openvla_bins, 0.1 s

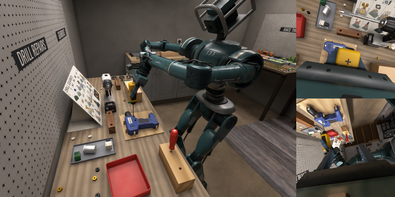R 15 -201 934, 17 86 -49, 98 -8 20, 77. L -94 -30 804, -48 82 31, -30 -49 82, 42. Base. Camera 592, 3 -87 -50

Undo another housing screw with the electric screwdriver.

128 128 128 128 128 128 178 128 130 130 128 128 128 74 128 128 128
